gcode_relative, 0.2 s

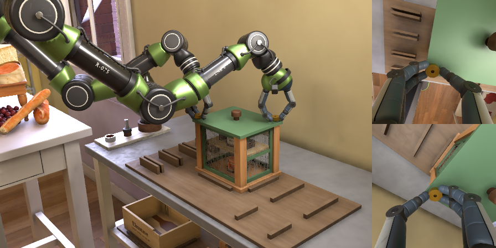R 736 -340 216, 5 6 -100, -71 70 1, 17, tips 0 -17 144, 12 17 146, -12 18 146. L 576 -157 216, 9 2 -100, 15 -99 0, 20, tips 0 18 145, 12 -18 147, -12 -19 146. Base. Camera -237 -1290 688, 52 78 -34, 82 -57 -6

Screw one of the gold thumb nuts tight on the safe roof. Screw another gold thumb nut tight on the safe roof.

T1 G91 G1 X-0.4 Y-0.1 Z0.8 A0.0 B0.0 C0.0 S23.5
T1 M100 (thumb) 0.0 -26.4 11.3
T1 M100 (index) 0.0 20.0 6.4
T1 M100 (middle) 0.0 23.3 8.4
T2 G91 G1 X0.0 Y0.0 Z0.0 A0.0 B0.0 C0.0 S25.5
T2 M100 (thumb) 0.0 8.9 1.4
T2 M100 (index) 0.0 -10.8 2.2
T2 M100 (middle) 0.0 -4.8 0.7
